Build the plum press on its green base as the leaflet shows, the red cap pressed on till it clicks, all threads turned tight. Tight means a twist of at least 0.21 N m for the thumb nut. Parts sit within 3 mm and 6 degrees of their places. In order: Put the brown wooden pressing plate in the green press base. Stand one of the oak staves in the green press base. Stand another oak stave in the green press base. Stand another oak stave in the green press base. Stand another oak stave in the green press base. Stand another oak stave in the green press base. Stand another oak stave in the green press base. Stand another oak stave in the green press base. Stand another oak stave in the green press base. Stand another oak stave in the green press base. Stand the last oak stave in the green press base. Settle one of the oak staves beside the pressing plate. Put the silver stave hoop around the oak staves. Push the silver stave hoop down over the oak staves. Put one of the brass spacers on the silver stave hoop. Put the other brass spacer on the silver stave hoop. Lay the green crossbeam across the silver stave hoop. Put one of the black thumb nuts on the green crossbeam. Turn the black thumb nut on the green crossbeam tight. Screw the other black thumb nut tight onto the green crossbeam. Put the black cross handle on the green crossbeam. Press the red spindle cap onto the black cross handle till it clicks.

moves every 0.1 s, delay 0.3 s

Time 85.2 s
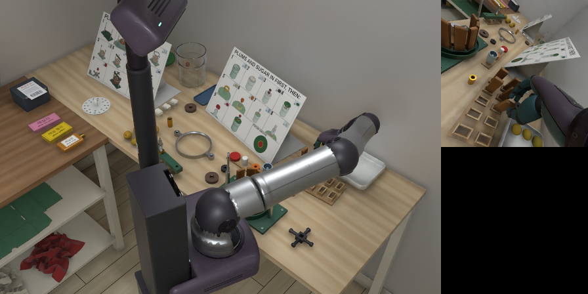C543 R597819575500600500423500564020t515529624i523564626m506564625r490540566l478539559e581734488

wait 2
Rt499503501i499498500m499497500
hold
Rt500504500i499498500m499497500
Rt501507499i499497500m499496499
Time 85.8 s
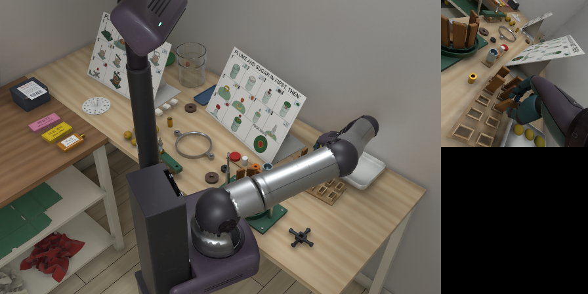C543 R597820575500600500424500565020t515529624i523564626m506564625r490540566l478539559e581735488

Rm499496499
Ri499497500m499496499
Rt500503500i500496499m500496499
Rt500505500i500495499m500496499
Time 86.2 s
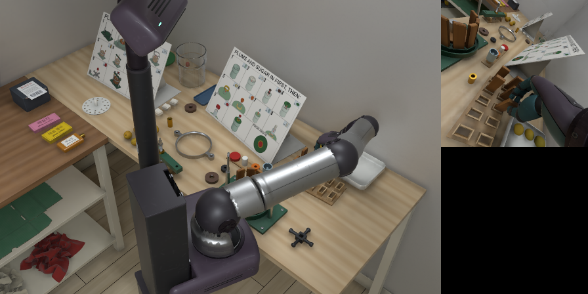C543 R597820575500600500424500565010t515535625i522561626m505560625r490540566l478539559e581735488

Rt500507498i500495498m500496498
Rt500509498i499495498m500495498
Rt499507498
Rm500495498
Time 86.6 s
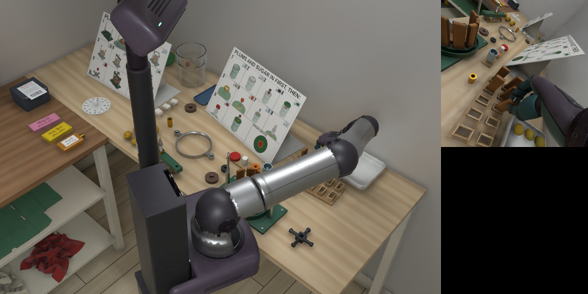C543 R597820575500600500424500565006t515536625i522558625m504557624r490540566l478539559e581735488

Rt499506498
hold
R499497498
R499484498
R499468498500502500500
R498450498501508500500
R496440498501514500500
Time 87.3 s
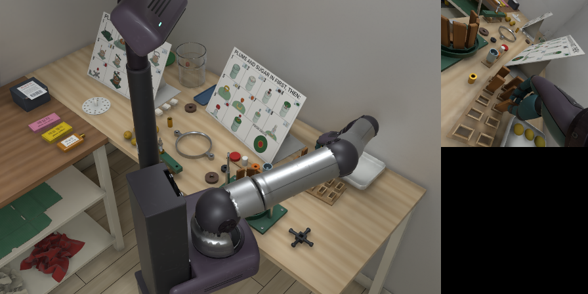C543 R597820575500600500424500564006t514536625i521557625m503556624r490540566l478539559e581734488

R492441496501520500500
R487449495502523500500
R483461493502524500500
R479471492503525501500
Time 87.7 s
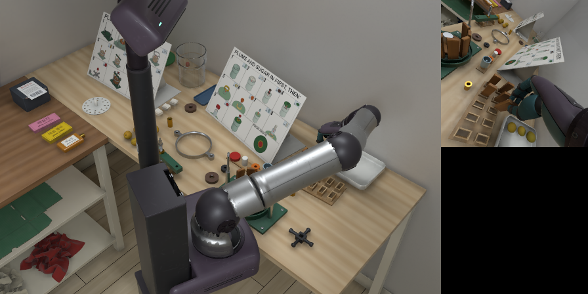C543 R596803574500600501432500573006t514535625i521557625m503556624r490540566l478539559e580721482

R477479491504525501500
R476485491505525501500
R475489490505525501500
R474491490506525501500
